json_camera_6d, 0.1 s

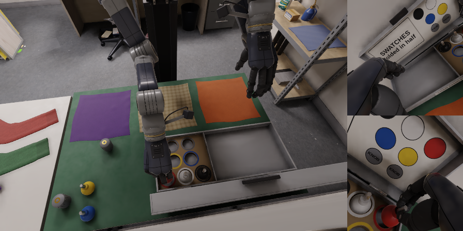R -25 183 533, 3 66 75, 15 74 -66, 2, tips 15 37 124, 23 54 125, 7 54 125, -11 43 56, -22 42 51. L 222 -111 523, 1 53 85, -14 -84 53, 96, tips 15 12 123, 21 -106 124, 4 -106 125, -13 -107 122, -28 -104 102. Base. Camera 638, -1 -54 -84
{"right": {"position": [-0.025, 0.183, 0.533], "rotation": [0.989, -0.129, 0.075, 0.146, 0.736, -0.661], "gripper": 0.002, "thumb": [0.015, 0.037, 0.124], "index": [0.023, 0.054, 0.125], "middle": [0.007, 0.054, 0.125], "ring": [-0.011, 0.043, 0.056], "little": [-0.022, 0.042, 0.051]}, "left": {"position": [0.222, -0.111, 0.523], "rotation": [-0.990, 0.123, -0.069, -0.141, -0.837, 0.529], "gripper": 0.096, "thumb": [0.015, 0.012, 0.123], "index": [0.021, -0.106, 0.124], "middle": [0.004, -0.106, 0.125], "ring": [-0.013, -0.107, 0.122], "little": [-0.028, -0.104, 0.102]}, "base": [0.000, 0.000, 0.000]}

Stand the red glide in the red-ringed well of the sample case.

{"right": {"position": [-0.021, 0.190, 0.539], "rotation": [0.989, -0.130, 0.074, 0.146, 0.734, -0.664], "gripper": 0.000, "thumb": [0.015, 0.047, 0.120], "index": [0.022, 0.050, 0.123], "middle": [0.006, 0.050, 0.123], "ring": [-0.011, 0.043, 0.055], "little": [-0.022, 0.042, 0.050]}, "left": {"position": [0.222, -0.111, 0.523], "rotation": [-0.990, 0.124, -0.068, -0.141, -0.837, 0.530], "gripper": 0.096, "thumb": [0.015, 0.012, 0.123], "index": [0.021, -0.106, 0.124], "middle": [0.004, -0.106, 0.125], "ring": [-0.013, -0.107, 0.122], "little": [-0.028, -0.104, 0.102]}, "base": [0.000, 0.000, 0.000]}
